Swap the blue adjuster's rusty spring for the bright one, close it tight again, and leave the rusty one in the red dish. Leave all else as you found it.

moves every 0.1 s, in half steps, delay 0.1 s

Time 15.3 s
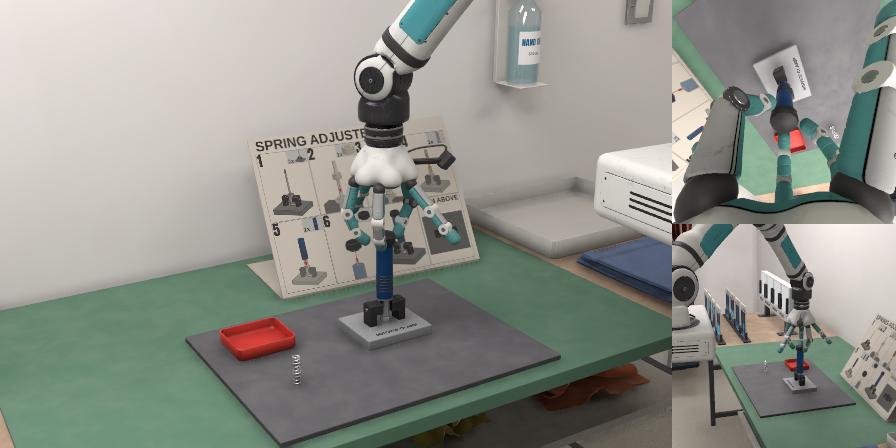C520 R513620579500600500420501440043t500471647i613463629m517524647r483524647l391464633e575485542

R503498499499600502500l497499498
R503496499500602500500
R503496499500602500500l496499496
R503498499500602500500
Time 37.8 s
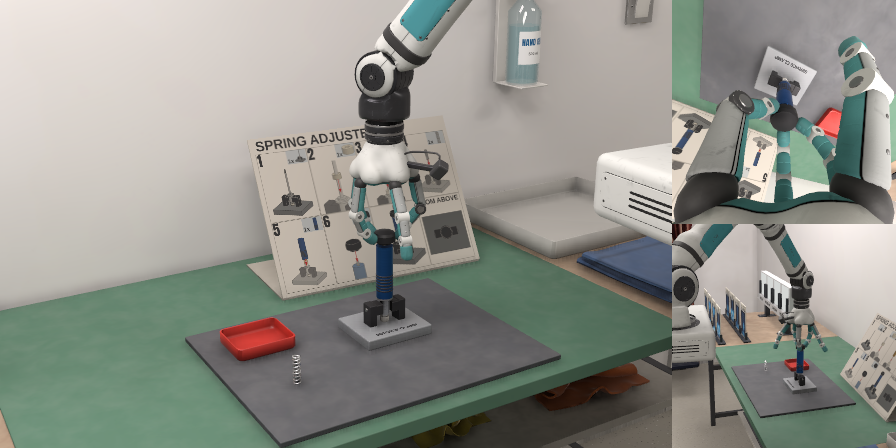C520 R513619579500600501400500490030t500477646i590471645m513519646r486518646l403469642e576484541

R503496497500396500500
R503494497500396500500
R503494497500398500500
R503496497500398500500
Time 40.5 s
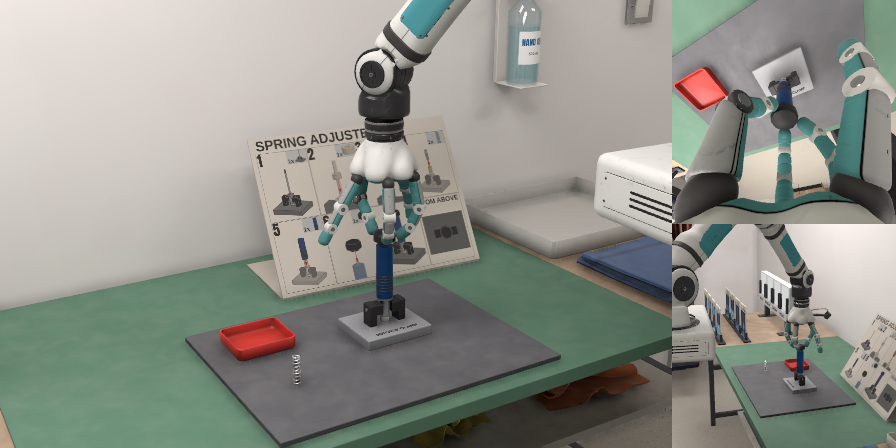C520 R513618579500600500562500422034t500475647i589471645m516520647r486521646l404469642e576484541

R503498499500598500500i503499499l498499499
R503500499500600500500i511497494m501502500l492497494
R503498499500602500500i513496492l491497493
R503498497500602500500i513496492m499500500l493498495
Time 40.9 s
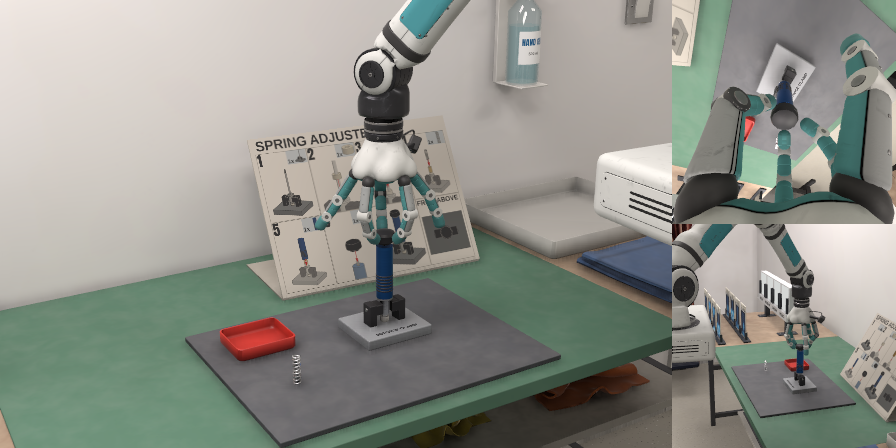C520 R513618579500600500496500400042t500471647i593470643m518524647r484523646l401468641e576484541

R503498499500602500500i511496492l491497492
R503498499502602501500t500499500i509497493
R503498499502600501500i507498494r499500500l493498494
R503498499499600502500l493498494
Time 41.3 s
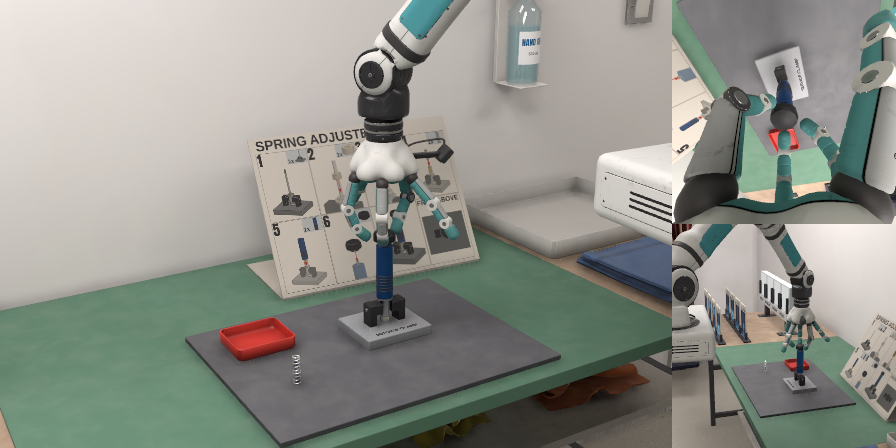C520 R513618579500600500426500432042t500471647i608465633m518524647r483524646l393465634e576484541

R503498499499602502500l496499496
R503498499500602500500
R503496499500600500500l498499498
R503496499500600500500l498499498
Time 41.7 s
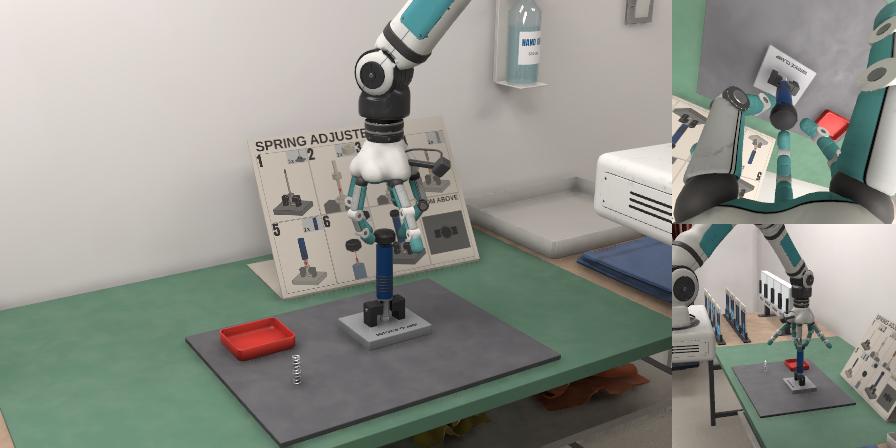C520 R513618578500600500400500503043t500470647i612464630m518524647r483524646l390465632e576484541

R503498499500602500500l496499496
R503498499499602502500l498499498
R503498499499602502500l497499497
R504498500500602500500
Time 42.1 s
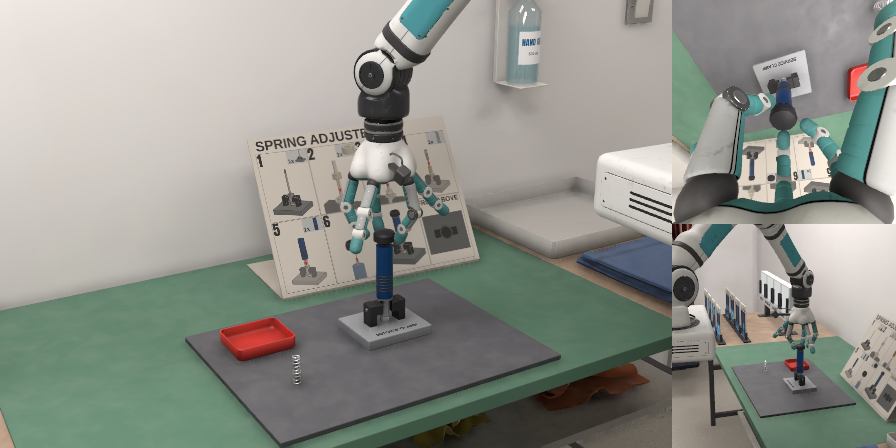C520 R513618578500600500431500572043t500470647i612464630m518524647r482524646l389464631e576484541

R503498499500600500500l499499498
R503498499500600500500
R503498499500602500500l498499498
R503498499500602500500l498500498
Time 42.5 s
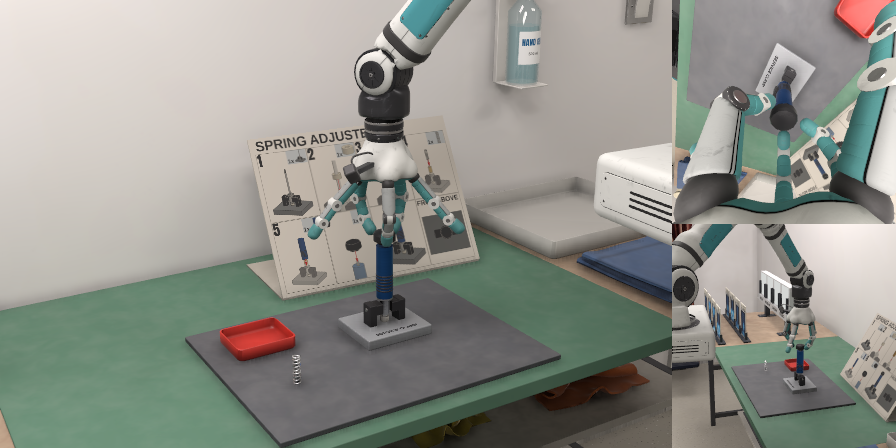C520 R513618578500600500502500600043t500470647i612464630m518524647r482524646l390464632e576484541

R503496499502600501500
R503496499502600501500l497500498
R503498499499602502500l498499498
R503498499499602502500l497499496
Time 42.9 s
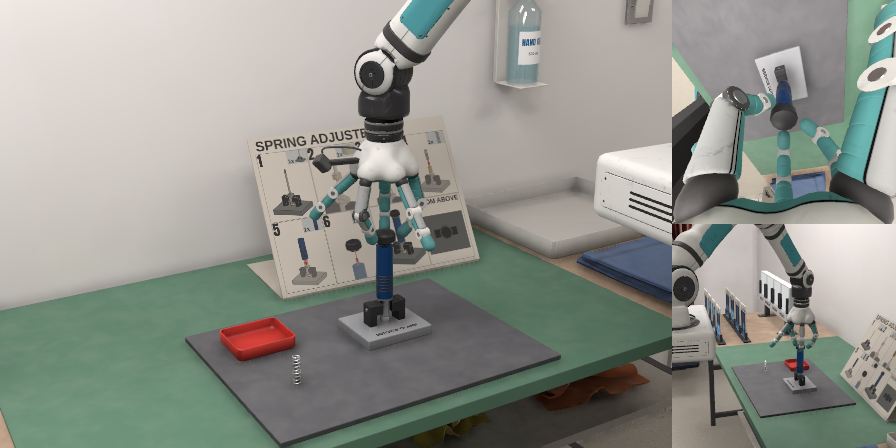C520 R513618579500600500571500570043t500470647i612464630m518524647r482524646l390465632e576484541

R503498499500602500500l499499498
R503498499500600500500
R503498499500600500500
R503498499500574500500l500500501
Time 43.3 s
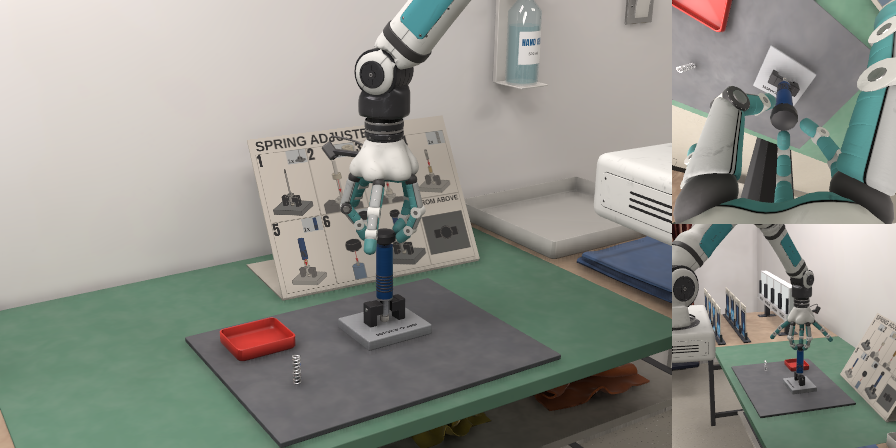C520 R513618579500600500600500500043t500470647i612464630m518524647r482524646l388463629e576484541

R503498499500532500500
Rl500500501
hold
hold
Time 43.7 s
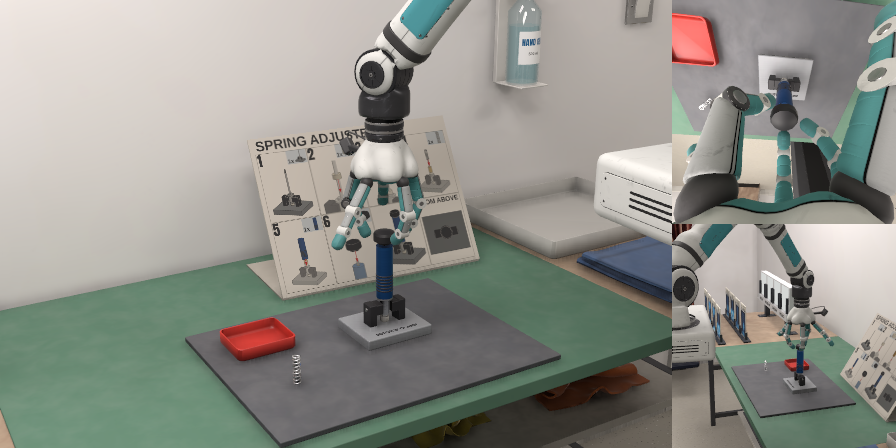C520 R513618579500600500594500467043t500470647i612464630m518524647r482524646l387463629e576484541

Rl499500499
hold
R503500497
hold
hold
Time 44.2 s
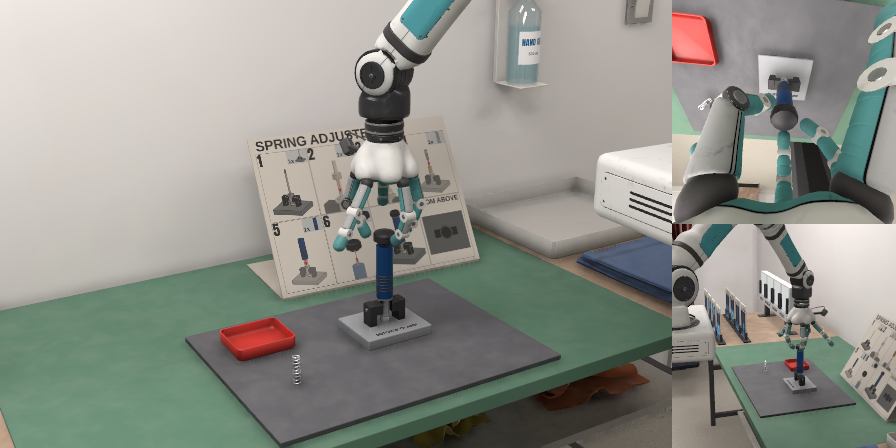C520 R513618578500600500594500467043t500470647i612464630m517524647r482524646l389464631e576484541

Rt500501500
Rt500505500m498497500r502497500
R501498498500498500500t500506500m496494500r504495500
R501498498500496500500t500506500m497496500r503496500
R503498499500494500500t500506500m497496500r503496500
R503498499502488501500t500501499m500500499r503496500
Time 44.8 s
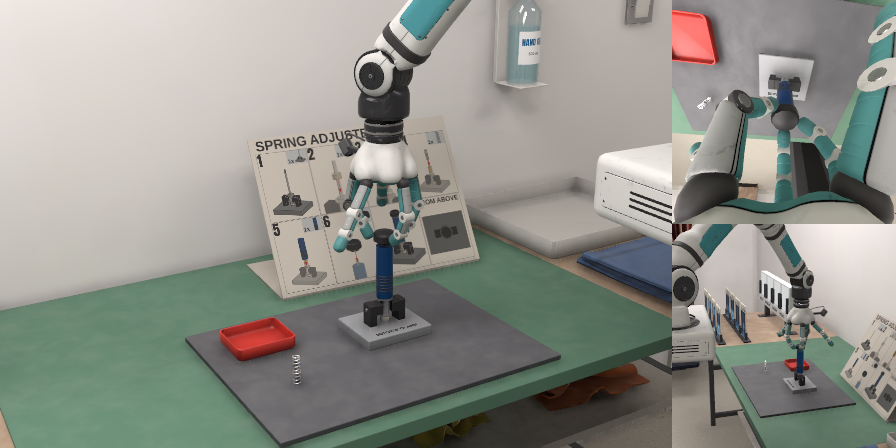C520 R513618578500600500595500468034t500475647i612464630m515521647r485520647l389464631e576484541

R503498499502478501500t500503498m498498498r501499499
R503498499500446500500t500507496i498500502m497494497r504496497l500500499
R502496501500412500500t500511495i495502505m495491496r505495496l503501503
R502496501500398500500t500511495i494502505m495490496r506494496l506502505
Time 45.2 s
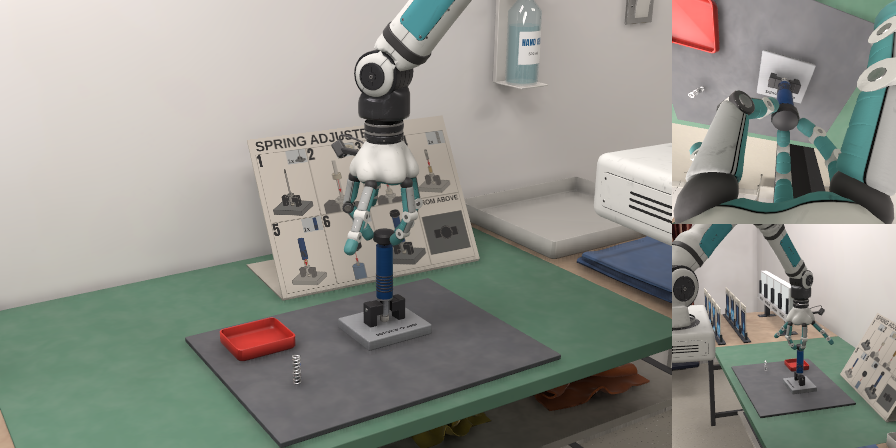C520 R513619578500600500600500491032t500477647i612464630m514521647r485519647l390464631e576484541

R502496501500396500500t500511495i494502505m495490496r507493496l506502505
R502496501500396500500i494502505l506502504
R502496501500396500500i494502505l505502504
R502496501499396502500i494502504l504502503
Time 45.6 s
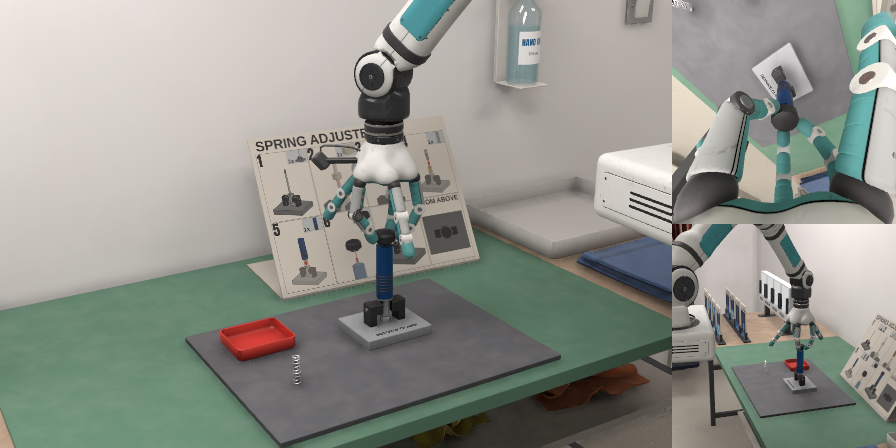C520 R513619578500600501577499564031t500478646i605466636m514521647r485518646l397466637e576484541

R500494500499394502500i495501503l505502503
R500494500500394500500i497501502m496490496l502501501
R501496498500396500500i495501503l503500501
R501496498500396500500i495502503l504501502
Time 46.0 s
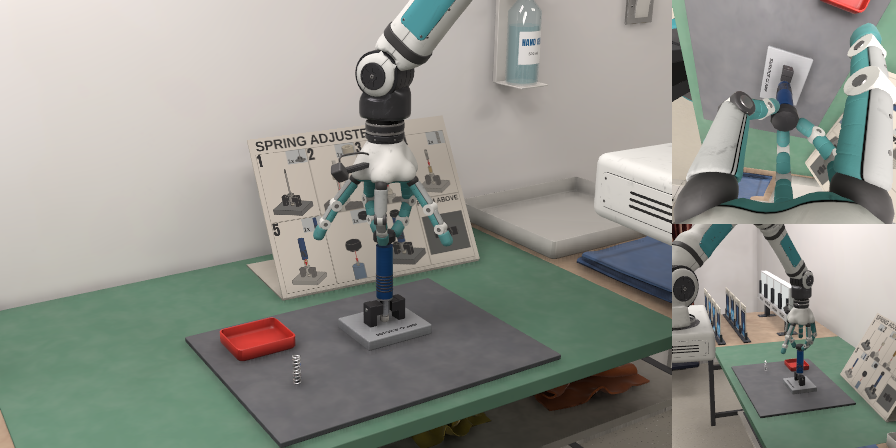C520 R513619578500600500507500600031t500477647i599468640m513520647r485518646l402469641e576484541

R501496498500396500500
R501496498500396500500i497501501m495489495l505502503
R501496498500396500500
R501496498500396500500i497501501r507494496l504501502
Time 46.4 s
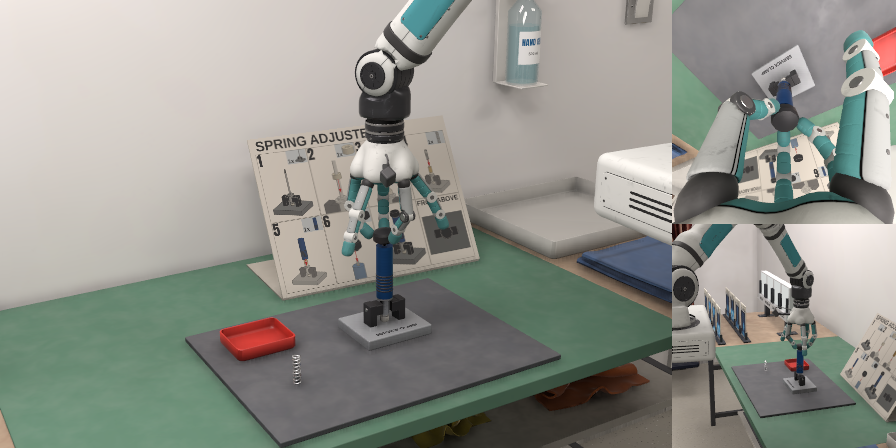C520 R513618579500600500433500575030t500478646i594470643m514520647r486518646l406470643e576484541

R501498498500396500500i496501502
R502498496500396500500
R503498497500400500500
R503496499500424500500
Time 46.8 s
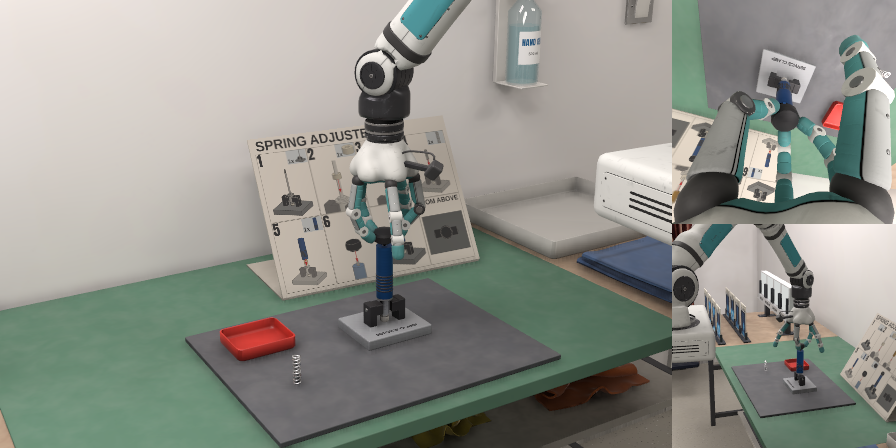C520 R513618579500600500400500504030t500478646i590471645m515520647r487518646l410470645e576484541

R501494498500450500500
R503494497500462500500
R503494497500466500500
R503496499500480500500
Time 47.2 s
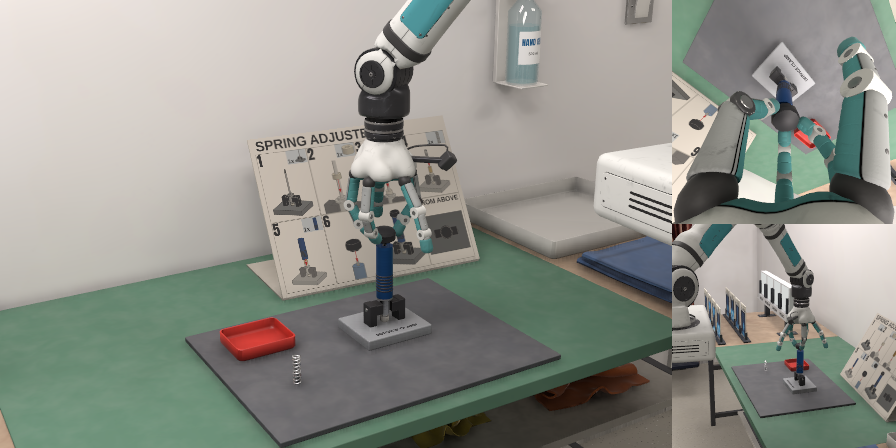C520 R513618578500600500409500459030t500478646i589471645m515520647r488518646l410470645e576484541

Rr504494496l501501500
hold
hold
R503484497
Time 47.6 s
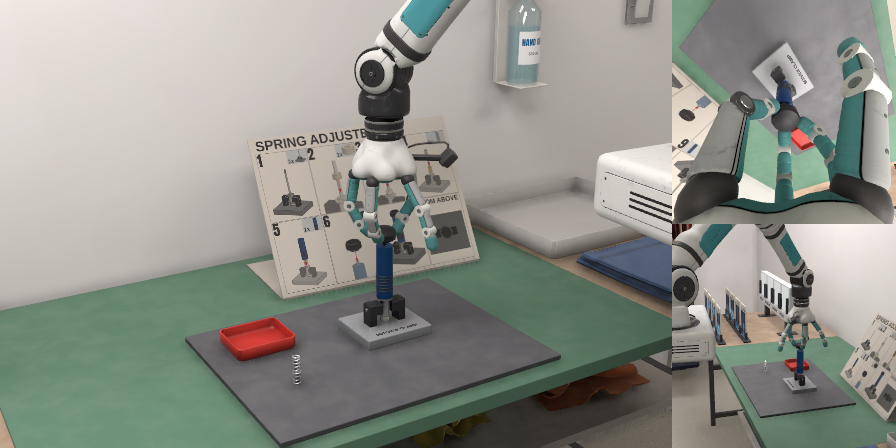C520 R513618578500600500413500451030t500478646i589471645m515520647r488518645l411471645e576483541

R502470495
R502466486500504500500
R502470472500510500500
R499478453500516500500
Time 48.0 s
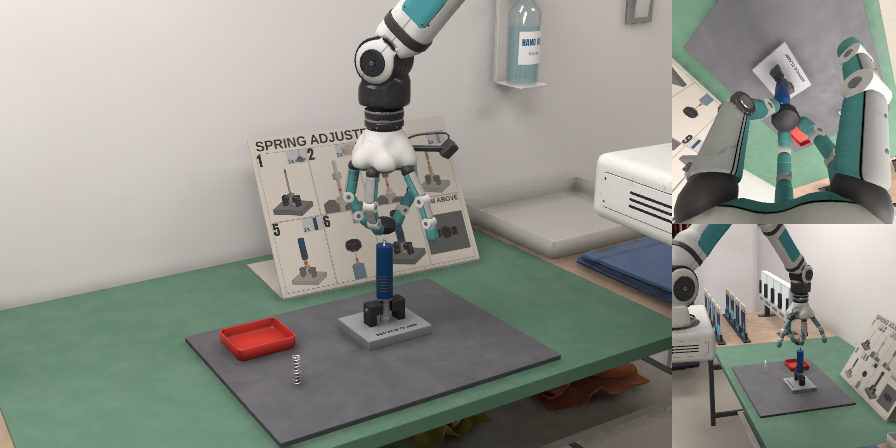C520 R513613577500600500412500453030t500478646i589471645m515520647r488518645l411471645e578481539

R499486438500522500500
R497496429500528500500m493490494r504495497
R499508425498532499500
R499518429499534502500
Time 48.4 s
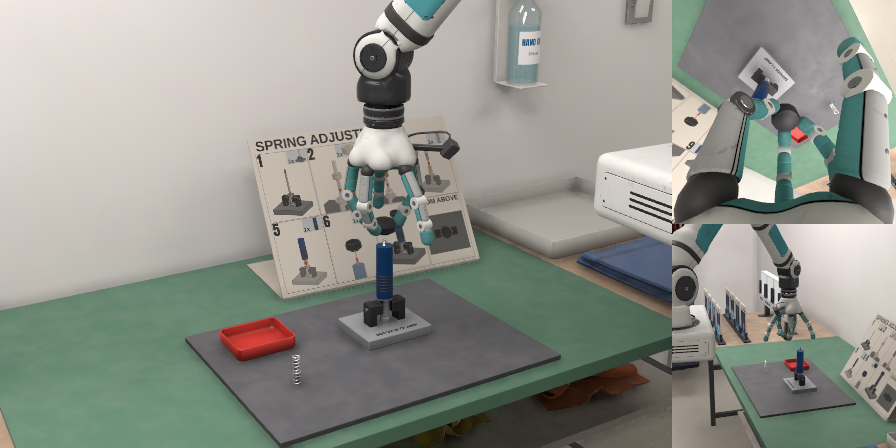C520 R512610564500600501405500468030t500478646i589471645m515520647r488518645l411471645e579477533

R498526436499534502500
R500536441500534500500
R501542448500534500500
R500548456499534502500
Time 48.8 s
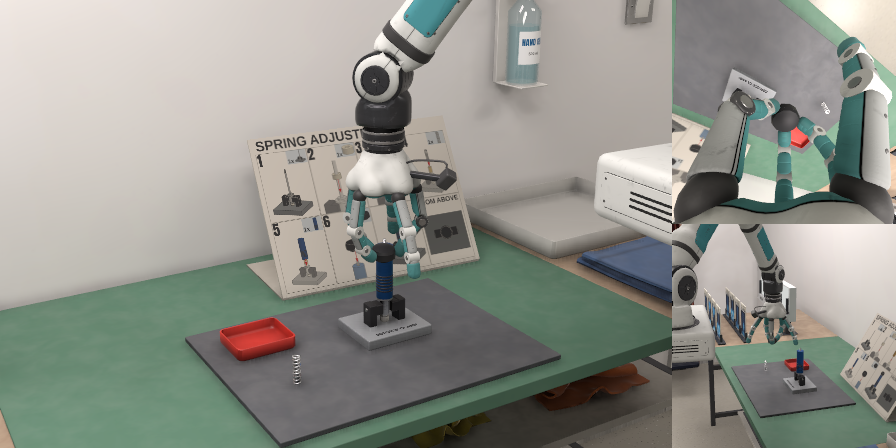C520 R512616550500600501400500494030t500478646i589471645m515520647r487518645l411471645e576478527

R500552461497534501500
R501558468498534499500
R500562471500534500500
R500570476501534503500
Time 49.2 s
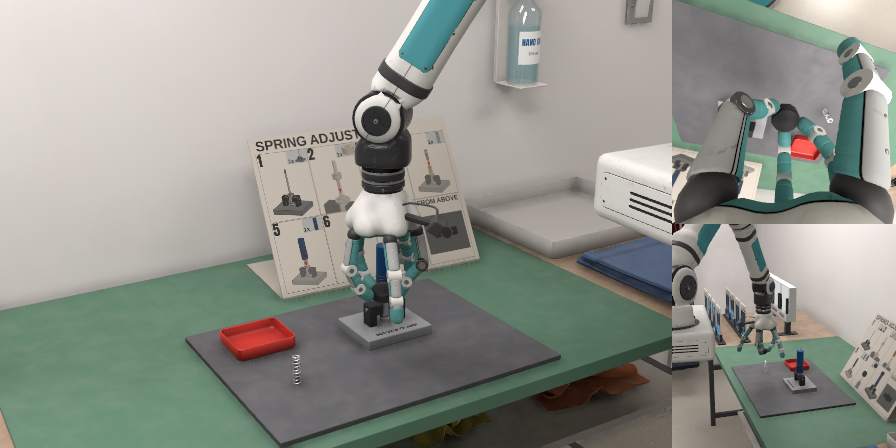C520 R511629541501600500402501520030t500478646i589471645m515520647r487518645l411471645e569484525

R502574481499534502500
R503576488500530500500
R502574495500526500500
R503560497499516502500
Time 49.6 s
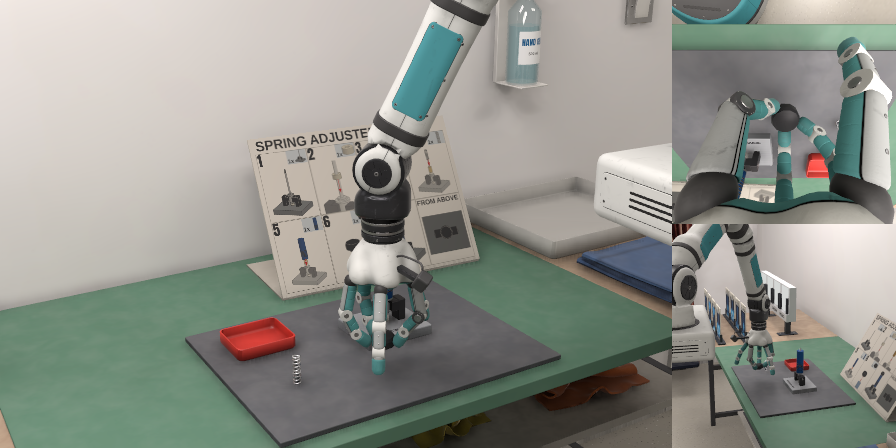C520 R511645537500600500410500544030t500478646i589471645m515520647r487518645l411471645e561494525

R503540499499506502500
R503524499
R501516498t501510495m493489494r503495498
R503508499502500501500
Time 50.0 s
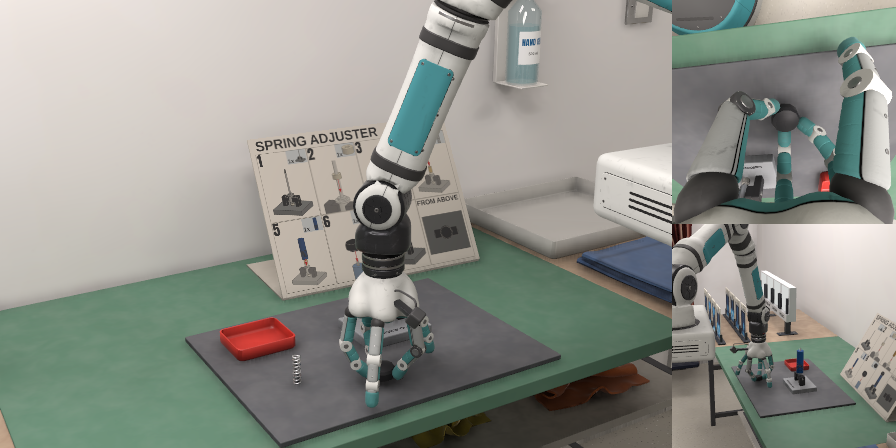C520 R511656537500600500414500551030t500478646i589471645m515520647r487518645l411471645e556502526

hold
hold
R503498499500502500500t501508497m495492496r503496498
R503498499500504500500t500503499m498497499r501499499
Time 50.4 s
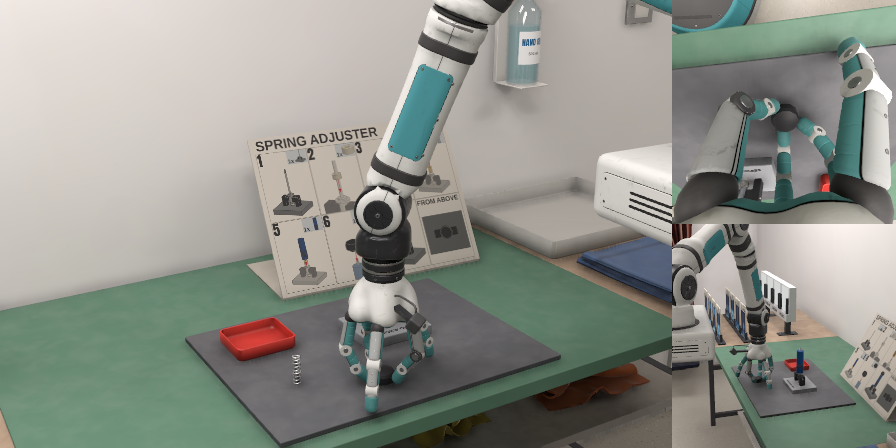C520 R511657537500600500414500551030t500478646i589471645m515520646r487518646l411471645e556503526

Rt500499500m501500500r500501500
Rm501501500
Rr500501500
R502496501t500499500m500501500r499501500
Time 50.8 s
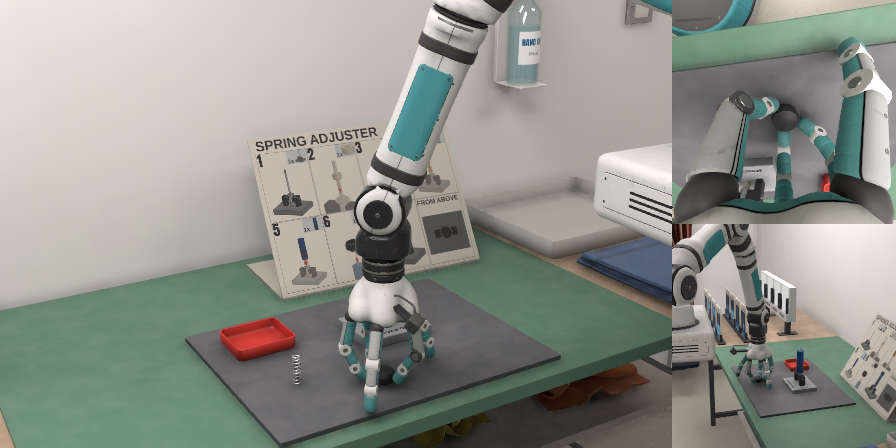C520 R511657537500600500415500553033t500476647i589471645m516521647r486519646l411471645e556503526

R502478501t500497500m502502500r498503500
R503458499t500494500i508497496m503504500r497504500l492497496
R504440502501500503500i513496492m502503500l487495492
R505428509504500506500i513496492m501501500l487495492
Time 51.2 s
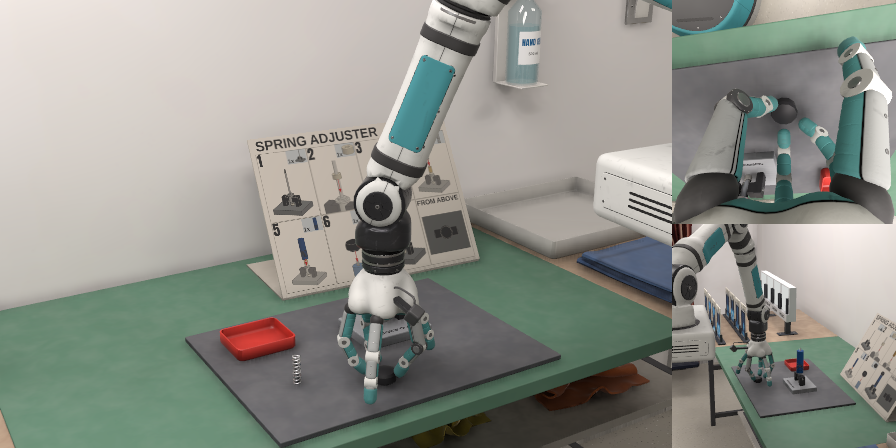C520 R511653537500600500415500552039t500473647i591470645m517523647r484521646l409471644e558500525

R507418523507500510500i513496491l487496491
R510414537508500512500i511497492l491497493
R512416556509498515500i509497493l492498494
R514420570510498516500i506498495l494498496
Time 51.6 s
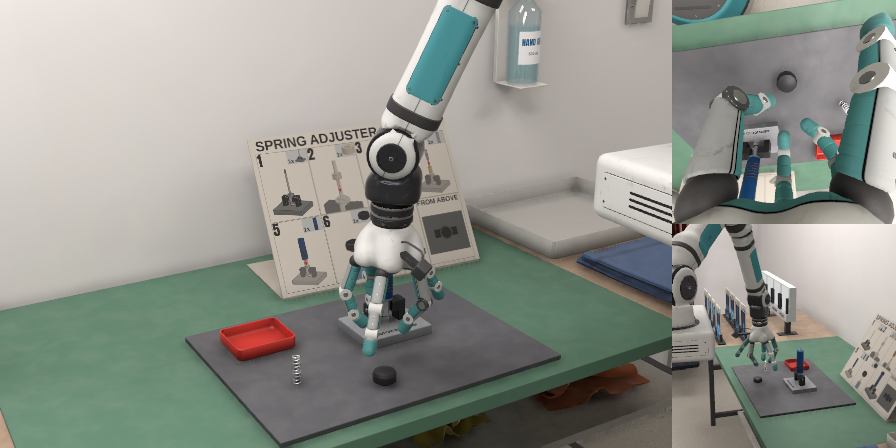C520 R512636542493600504415492552044t500470647i607465634m518524647r483523646l394465634e568486525

R517430580510500518500l496499497
R518440587510500518500l498499498
R519450590511498514500
R519458585510498511500l498499498
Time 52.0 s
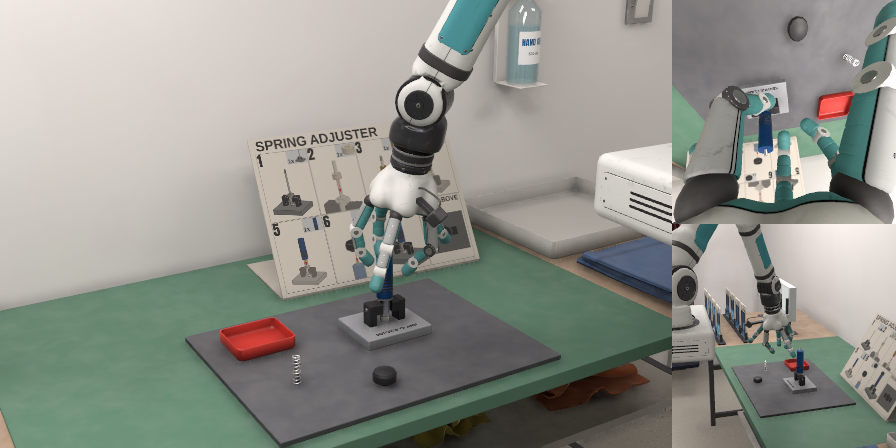C520 R514620560480597511417477550044t500470647i613463629m518524647r483524646l389464631e580475530

R515470568507500510500
R510478546
R505488522l499500499
R504496506502500501500
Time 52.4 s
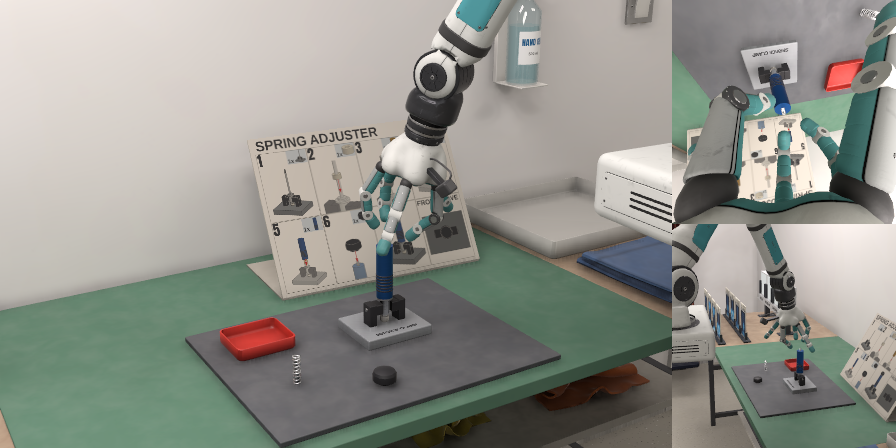C520 R517613575473595516418469548044t500470647i613463629m518524647r483524646l387463629e587472534

hold
hold
R493506506494500493500t500502500m498499500
R482516511490500484500m499499499
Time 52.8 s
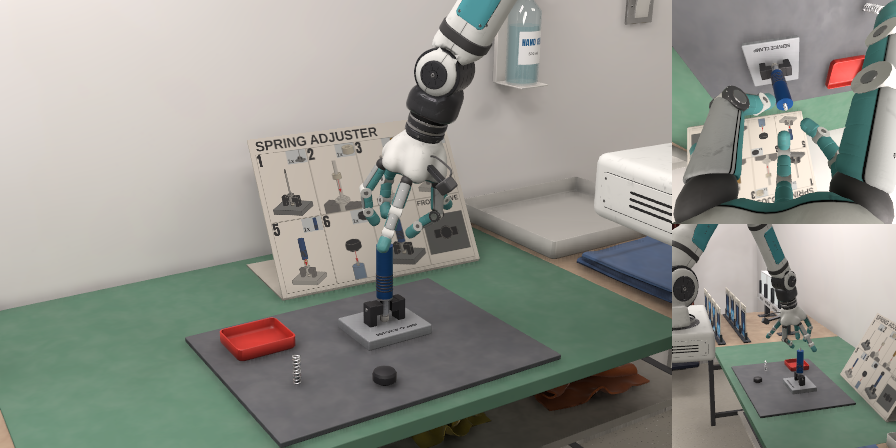C520 R517613576473595516418468548044t500470647i613463629m518524647r483524646l389464631e587472535

R479522512488500479500t500505498i499500501m497497498r502498499l499500499
R485524509487500476500t500502500i500500499m499499500r500500501l498499498
R493528506485500476500m501501501
R497532501487500476500t500503499i499500500m499498499r501498499l499499499
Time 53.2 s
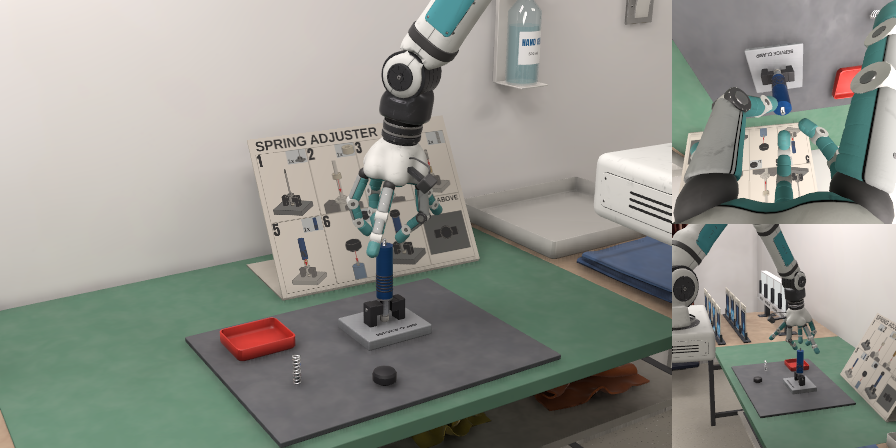C520 R513618578488599507415486550038t500474646i612464630m516522646r484523646l389464631e580479539

R500532500491500485500t500500501i502499498m500499500r501499500l499500499
R503526499496500494500t500502499m499499499r501498499
R504514500t500505498i502499498m498497499r503496499l501501501
R503502499t500499500i503499497m501501501r500501500l499499498
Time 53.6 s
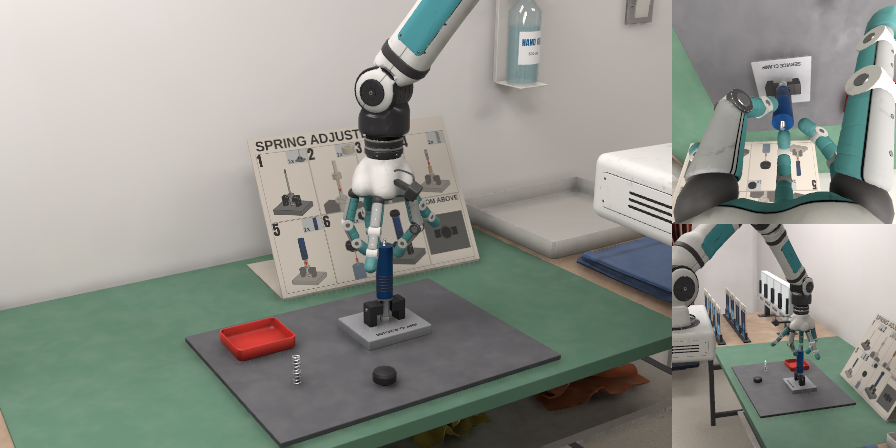C520 R513625578500600500414500551037t500475646i609464632m516522646r484522646l389464631e573488543

Ri504499496m500500501r500500501l497499497
Ri504499496
Rt500500501l497499497
Rt500505500i503499497m497497500r502497500
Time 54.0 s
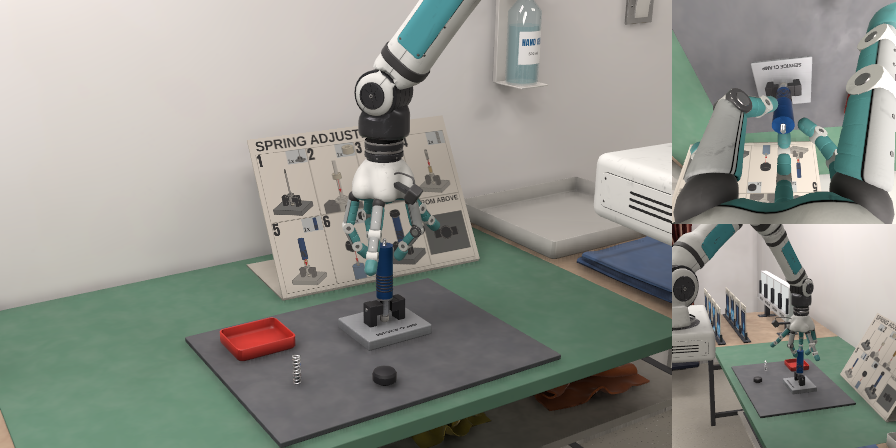C520 R513626578500600500414500551037t500474646i610464632m516521646r484522647l389464631e573488543

Rt500508500m496494500r504494500
Rt500505500m494492500r503496500
Rt500505500m497496500r503495500l497499497
Rt500501500
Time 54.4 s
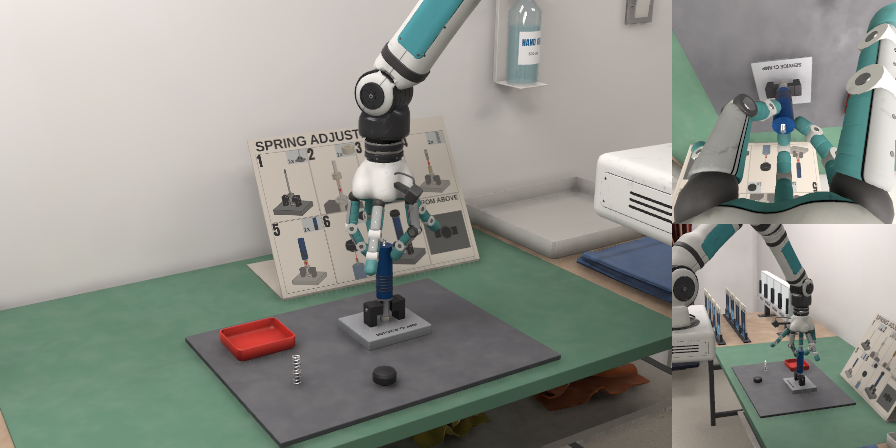C520 R513626578500600500414500551025t500480647i610464632m512516647r487517647l390464632e573488543

Rt500505498i502500498m498498498r503496498l498499498
Rt500509495i499501501m496495496r505494496l501500501
R503496499i495502504l505502504
R503480499t500509496i494502505m496495497r505494496l506502505
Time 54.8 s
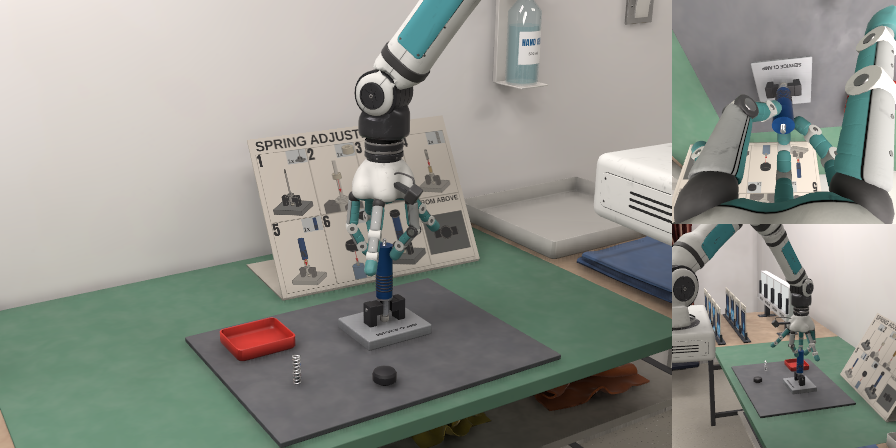C520 R513626578500600500414500551022t500481647i608465634m511515646r488516647l391464633e573488543

R503462499i495501504l506502505
R503452499i497501502r504493496l506502505
R503448499
R503448499m495494497r505492496
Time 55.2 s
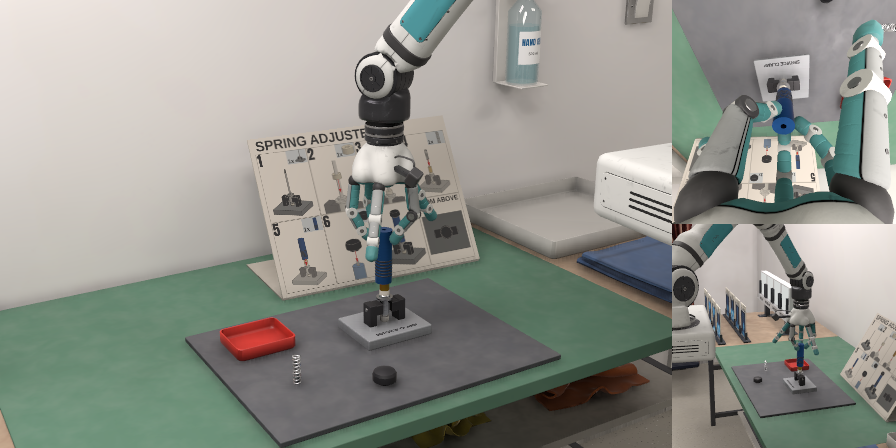C520 R513618578500600500414500551022t500482647i601467639m512515646r488517647l398467639e576484541

R503450499t500510495i497501502m494493496r506491495
R503450499t500511494i496501502m494492496
R502448501i496501502
R503448499i497501502m494493496
